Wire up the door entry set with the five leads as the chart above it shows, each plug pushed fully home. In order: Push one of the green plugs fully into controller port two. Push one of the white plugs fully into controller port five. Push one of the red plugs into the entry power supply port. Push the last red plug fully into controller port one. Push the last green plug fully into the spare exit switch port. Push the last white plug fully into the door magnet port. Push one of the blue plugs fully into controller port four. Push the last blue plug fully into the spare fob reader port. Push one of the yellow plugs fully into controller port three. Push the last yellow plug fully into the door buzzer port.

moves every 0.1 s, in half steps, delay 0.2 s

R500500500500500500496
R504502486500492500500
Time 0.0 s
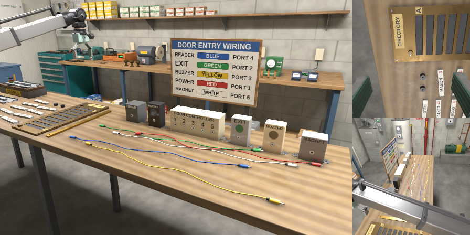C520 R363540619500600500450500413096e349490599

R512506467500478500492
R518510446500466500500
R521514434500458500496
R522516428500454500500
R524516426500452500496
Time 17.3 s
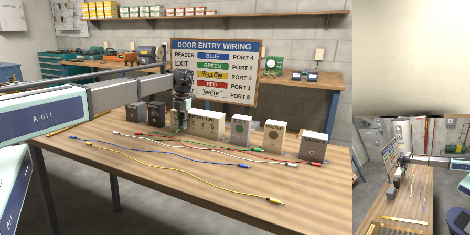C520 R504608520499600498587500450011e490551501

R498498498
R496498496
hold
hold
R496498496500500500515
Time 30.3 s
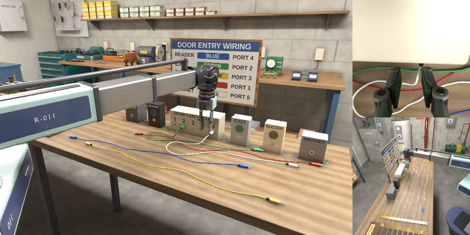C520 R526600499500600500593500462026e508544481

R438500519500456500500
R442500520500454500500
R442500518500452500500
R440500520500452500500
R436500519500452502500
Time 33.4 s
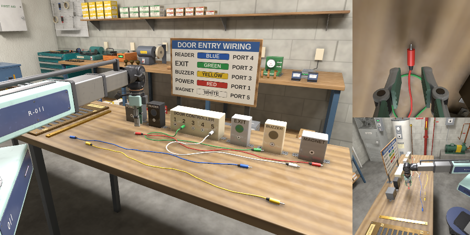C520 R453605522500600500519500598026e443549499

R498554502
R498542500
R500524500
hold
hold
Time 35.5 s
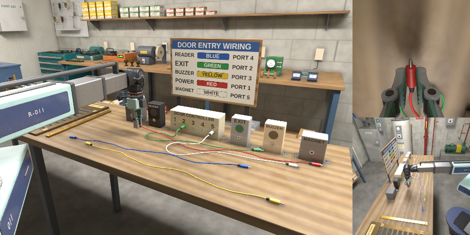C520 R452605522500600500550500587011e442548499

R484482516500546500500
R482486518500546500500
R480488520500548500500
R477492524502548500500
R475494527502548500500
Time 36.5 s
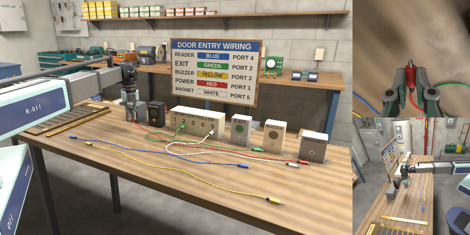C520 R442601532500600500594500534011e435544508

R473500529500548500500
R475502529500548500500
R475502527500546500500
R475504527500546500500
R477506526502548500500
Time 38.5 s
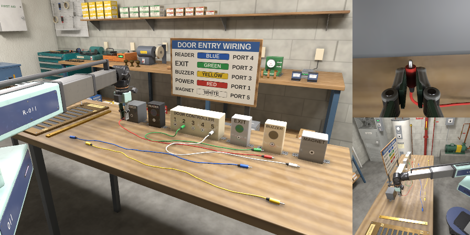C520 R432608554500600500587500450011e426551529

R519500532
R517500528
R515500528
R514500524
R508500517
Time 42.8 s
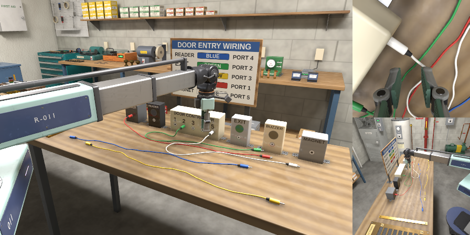C520 R533600494500600500510500401026e515544477

R623500427500532500500
R623500427500532500500
R623502427500534498500
R623506427498534498500
R623510427498534498500
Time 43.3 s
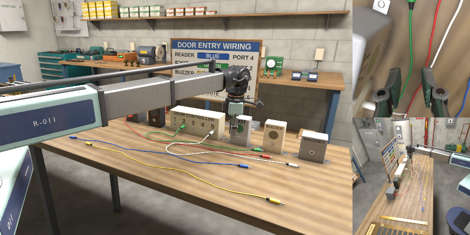C520 R560600478500600500486500401026e539544464

R614514434500530500500
R597516442500526500500
R567514459500518500500
R537510478
hold
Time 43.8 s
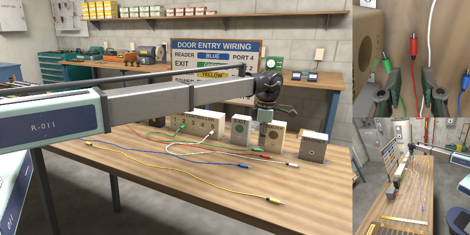C520 R583603465500600500465500407026e560546453

hold
hold
R498518500
R496534500
R496552500
R498556500
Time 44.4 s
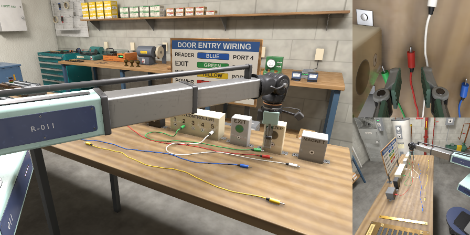C520 R583606464500600500464500407026e561549452

R500550500
R500540500
R500524500
hold
hold
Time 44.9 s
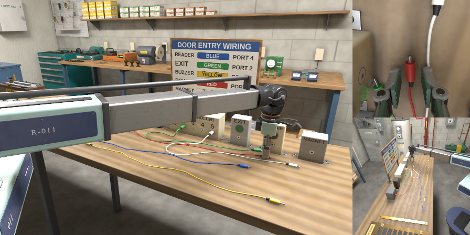C520 R583615464500600500464500407026e561557452

R500500500500500500474
hold
hold
hold
hold
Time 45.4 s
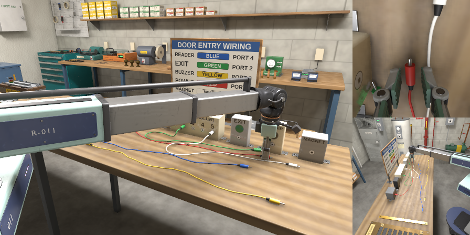C520 R583616464500600500464500407012e561557452

hold
R500496502
R500472502
R496444500500498500500
R483424494500494500500
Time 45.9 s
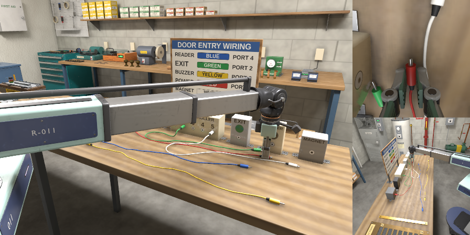C520 R583614464500600500464500407012e561557452

R461420488500486500500
R431442484500474500500
R405466486500462500500
R396488499500458500500
R400496513500456500500
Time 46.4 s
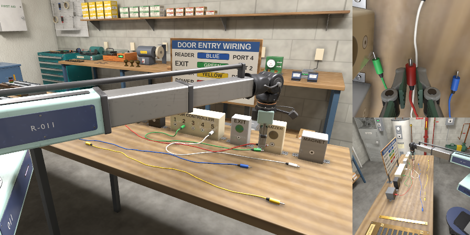C520 R573601462500600500476500403012e552545450

R404500528500456500500
R405500540500454500500
R402500550500452500500
R399500557500452502500
R397500561500452502500
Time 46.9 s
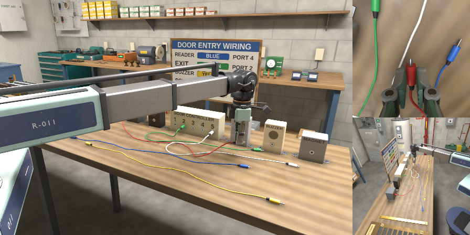C520 R550601469501600500513500401012e531544454

R395500561500452502500
R393500561500452500500
R395500561500452500500
R395500561500452500500
R395500561500452500500
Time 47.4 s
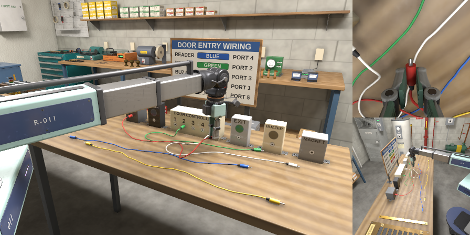C520 R530601481500600500543500410012e511544465

R395500561500452502500
R395500561502452502500
R399500559502452502500
R405500556500454500500
R416500555500456500500
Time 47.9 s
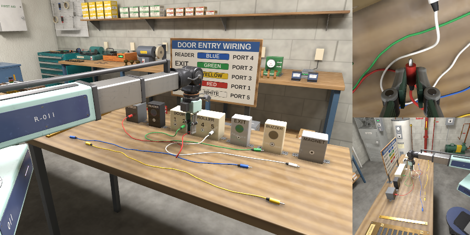C520 R508601493500600500572500431012e491544475

R425502556500462500500
R434508571
R442516586500488500500
R453530583
R465540567
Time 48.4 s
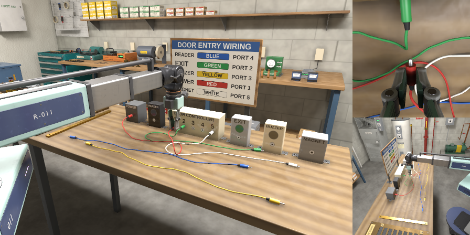C520 R492602507500600500586500449012e478545487

R478534538502500502500
hold
hold
R500500500500500500500
hold
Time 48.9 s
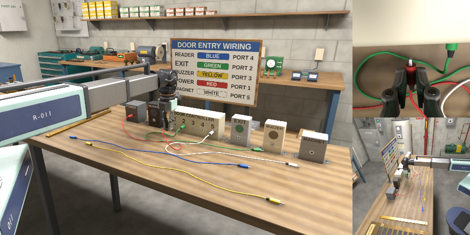C520 R488607516500600500587500450012e474550495

hold
R510500517
R518500534
R525500545
R525500543
R522500537
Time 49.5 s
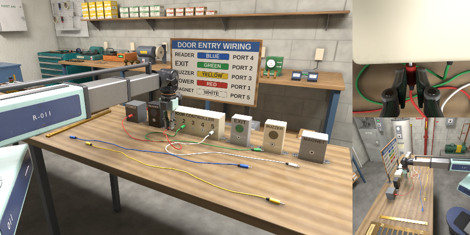C520 R490607520500600500587500450012e477550499

R519500532
R515500530
R515500526
R514502524502500498500
R510502517
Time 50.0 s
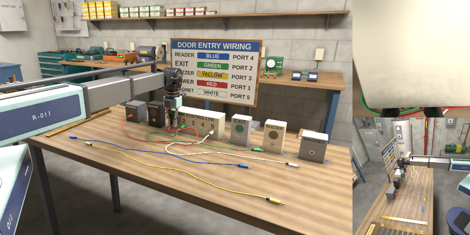C520 R493607526499600499587500450012e480550506

R503502506
R500502498
R498502496
hold
hold
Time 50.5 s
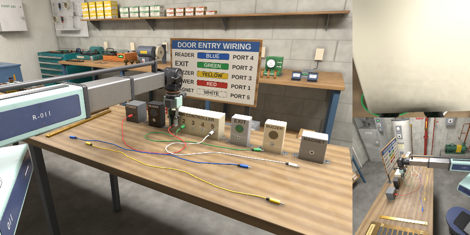C520 R494607526500600500587500450012e480550505

R498500498500500500514
hold
hold
hold
R497488492
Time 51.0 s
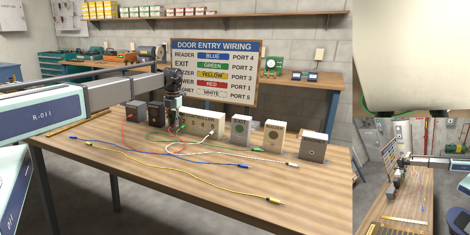C520 R493607526500600500587500450026e480550505

R490466477
R502454460500506500500
R526456443504518502500
R555472436506528503500
R577486436508532505500
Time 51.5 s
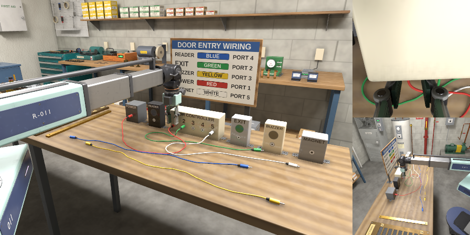C520 R495601519500600501584501445026e480545499

R587496441508536505497
R593502444508540505500
R599502442508544503500
R605502439508546503500
R610500436510546503500
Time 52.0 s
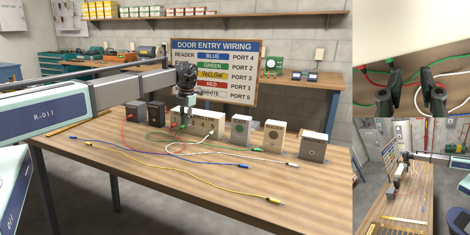C520 R512600508498600507568507427023e496543485

R614502436510546505500
R614500434510546505500
R614500436510546505500
R614500436510546503497
R612502436510546503497
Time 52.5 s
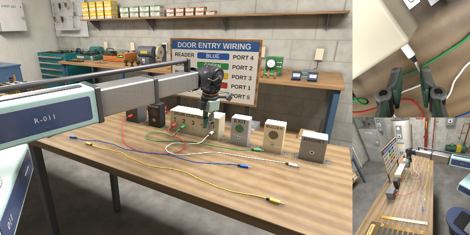C520 R535600494498599514539514409023e518544470

R611502438510546503500
R609504439510546503500
R609506445510544503500
R608510447508544503500
R601514457508540503500
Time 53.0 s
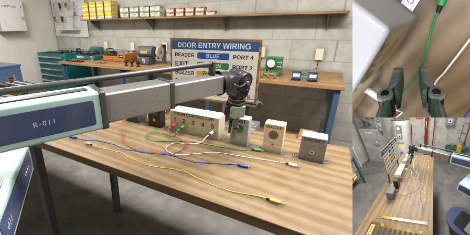C520 R559600481501598522507522403020e537545455

R590516466506534503500
R565514477506524503500
R538508488
hold
hold
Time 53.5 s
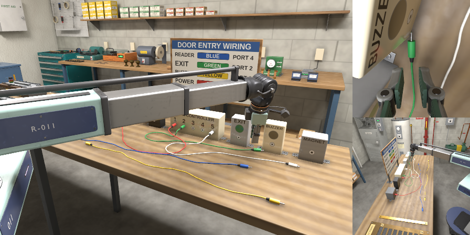C520 R576603474504597526484526405020e552548448

hold
R499518506
R501536510
R502554514
R502558516
R502552514
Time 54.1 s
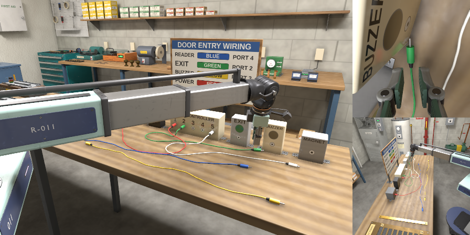C520 R576607475504597526484526405020e552552449

R501540510
R501524506
hold
hold
hold
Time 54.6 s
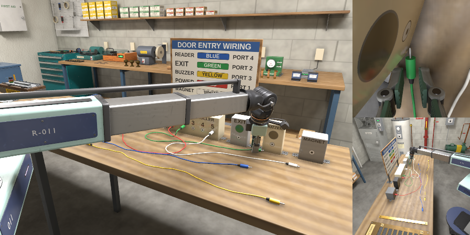C520 R577615478504597526484526405020e552559451

R500504500500500500480
hold
hold
hold
hold
hold
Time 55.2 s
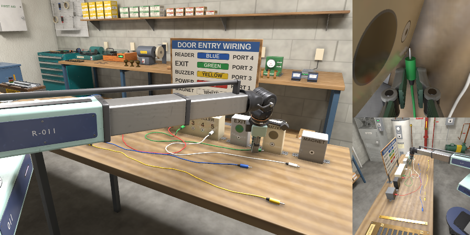C520 R577616478505597526484526405012e552559451

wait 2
R499476494
R497450488
R492430479
R486428476498496500500
R482446478496482500500
R480462482492468497500
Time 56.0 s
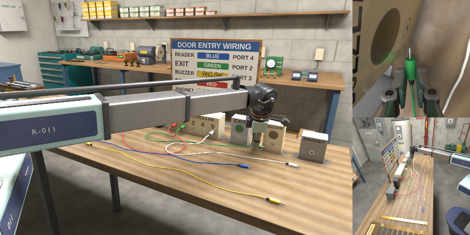C520 R576608475505596526484526405012e551551448

R478478483490460495500
R473488485490456495500
R471494487490454497500
R471498489490454497500
R471500491490454497500
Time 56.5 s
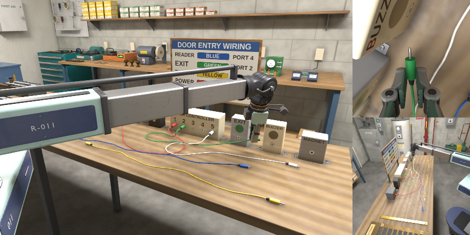C520 R571601471501598521511520403012e548546447

R470500495490454495500
R470498501490454495500
R469498505490456495500
R471500509490456497500
R473500511490456497500
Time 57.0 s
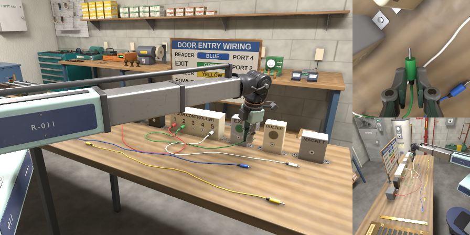C520 R564601470498599513543513411012e544545450

R473500511490458497500
R473502511492460495500
R475506509492462497500
R477514510492462497500
R483518508492462497500
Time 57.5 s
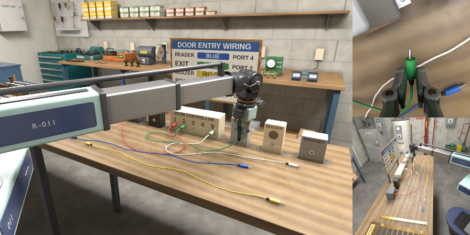C520 R559601472498600507567507426012e538545455

R483522508492460495500
R483526508492466495500
R483528510494474497500
R487520507
R494510503498494500500
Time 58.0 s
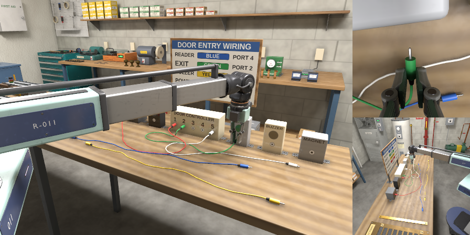C520 R555605474500600501584501446012e534549460

hold
hold
hold
R508500517
R519500532
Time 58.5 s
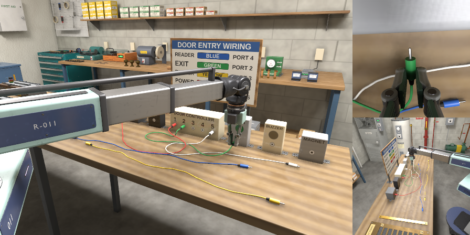C520 R554607475500600500586500450012e533550461

R524500541
R522500539
R517498530
R513500526
R508500515
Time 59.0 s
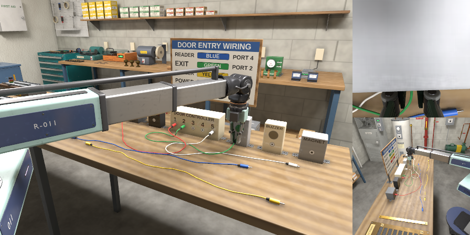C520 R558607482500600500586500450012e537550467

R505500509
hold
hold
hold
R505500509
R508500515
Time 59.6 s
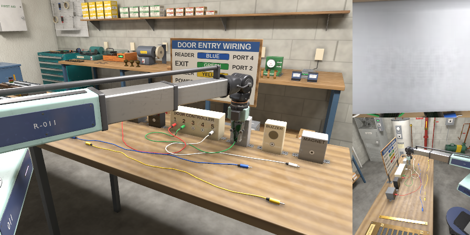C520 R559607483500600500586500450012e539550469

R512500521
R514500522
R512500519
hold
R504502504
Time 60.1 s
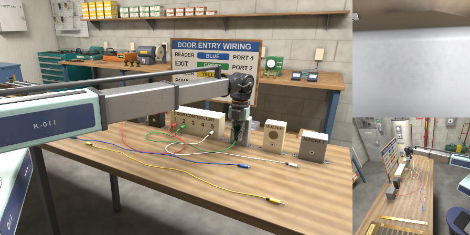C520 R560607485499600499586500450012e540550472

R498502498
R498502496
hold
hold
R496500498500498500514
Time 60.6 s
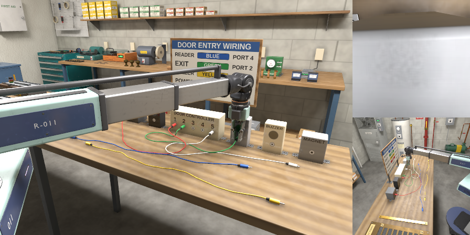C520 R560607485500600500586500450012e540550471

hold
hold
R500500498
R499488492
R492468479
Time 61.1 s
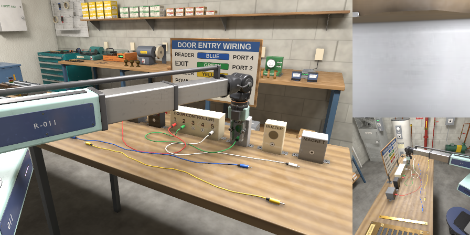C520 R559607485500600500587500450026e539550470

R491456469500506500500
R496458463500514500500
R504472462500524500500
R514484465500534500500
R522494464500542500500
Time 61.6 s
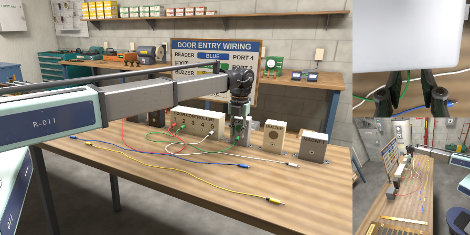C520 R559600479500600500583500445026e538544465

R532500463500548500500
R540502462500548500500
R542502464500546500500
R540502468500544500500
R535502474500544500500
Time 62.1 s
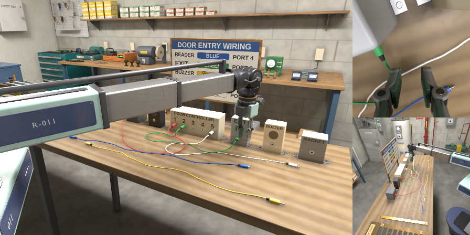C520 R566600471500600500559500419026e544543458

R532502479500546500500
R530500481500548500500
R532500479500548500500
R532500479500548500500
R534500480500548500500
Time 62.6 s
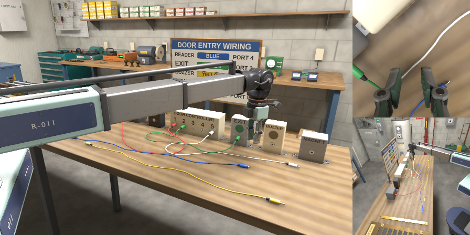C520 R572600467500600500531500405026e551543454

R537502478500548500500
R539502478500548500500
R539502476500548500500
R539502478500548500500
R537502478500548500500
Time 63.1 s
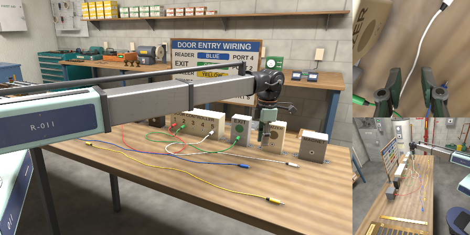C520 R580600462500600500496500400026e558544450

R537502478500548500500
R537502478500548500500
R536502480500548500500
R534502482500548500500
R539504476500540500500
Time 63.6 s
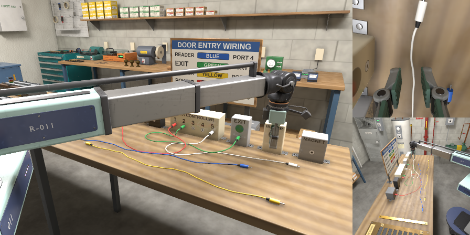C520 R589601457500600500459500409026e565544446

R550508469500526500500
R560512462
R565516461
R554514468
hold
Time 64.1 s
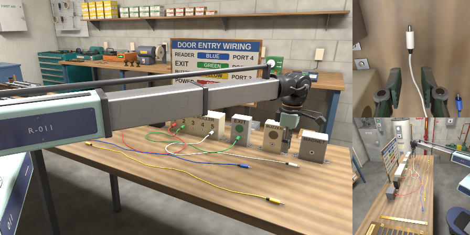C520 R598602451500600500445500416026e576546441

R513504491
hold
hold
R498518500
R498538502
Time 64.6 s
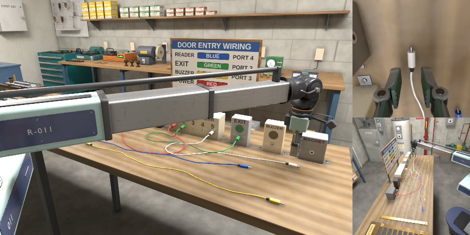C520 R603604448500600500446500416026e580547439

R496556502
R498560502500502500500
R498552500
R500542500
R500526500
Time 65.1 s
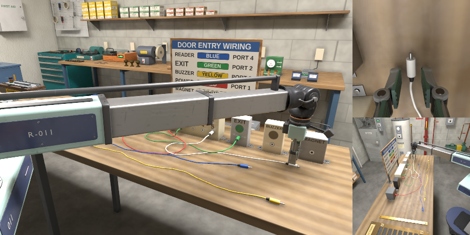C520 R602613449500600500445500416026e579555439

hold
hold
R500500500500500500490
R500500500500500500474
hold
hold
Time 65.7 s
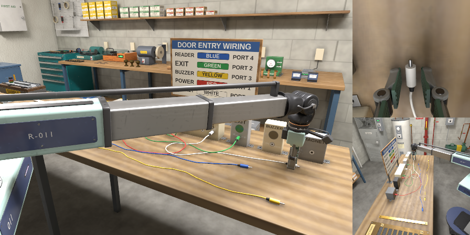C520 R602616449500600500445500417026e579558439

hold
hold
R500498500
R500482500
R500466500500496500500
R500458500500482500500
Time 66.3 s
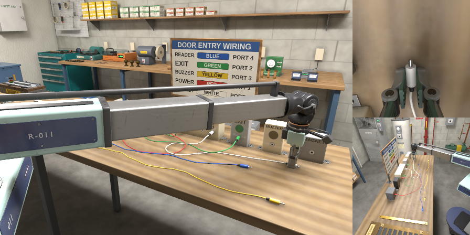C520 R602616449500600500445500417011e579558439

R500462500500468500500
R500470500500456500500
R500474498500452500500
R502476498500452500500
R502476498500452500500
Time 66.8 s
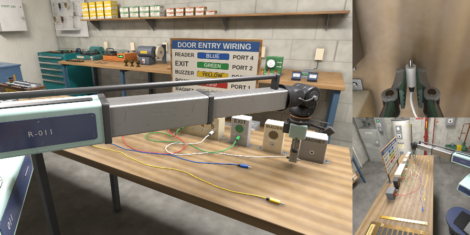C520 R602608448500600500465500406011e579551439

R504480498500452500500
R504480496500452500500
R507482495500452500500
R509482493500452500500
R511484491500452500500
